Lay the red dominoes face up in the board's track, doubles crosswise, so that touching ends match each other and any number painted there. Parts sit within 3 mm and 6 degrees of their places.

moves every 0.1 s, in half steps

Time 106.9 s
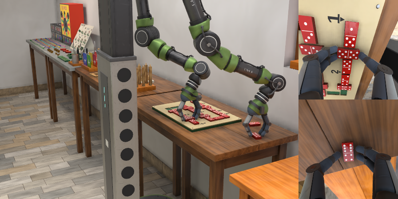C517 R613658641500600500598501522036t500473645i512526646m488527646e556558644 L544655689500600500411500454050t500533646i512467647m488467647e494563740

R497508500t500499501i500500501m500499501
Rt500502500i500499500m500499500
Rt500505499i500496499m500497499
Rt500500501i500500501m500500501
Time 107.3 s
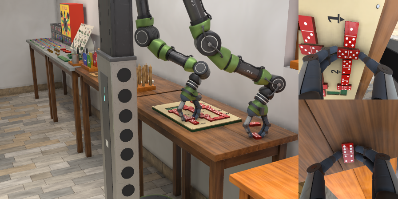C517 R613659641500600500598500522031t500476644i512524646m488525646e557558644 L544655689500600500411500454050t500533646i512467647m488467647e494563740

Rt500498501i500501501m500501501
Rt500502501i500497501m500496501 Lt500496499i500504499m500504499
Rt500505500i500495500 Lt500499500i500500501m500500501
Ri500494500m500494500 L499500502t500502500i500498500m500498500
Rt500505500i500494500m500494500 Lt500503500i500497500m500497500
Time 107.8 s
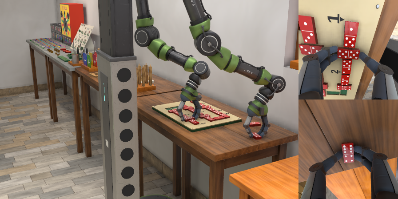C517 R613659641500600500598500522025t500479645i512521647m488521647e557558644 L544655689500600500411500454052t500535646i512466647m488466647e494563740

Rt500500501i500494500m500494500 L499492502t500504500i500495500m500495500
Rt500501499i500498499m500498499 L499478502
R497494500t500505498i500497498m500497498 L494454508
R497484500501500496500t500510497i500495498m500495498 L487428525500502500500m500499500
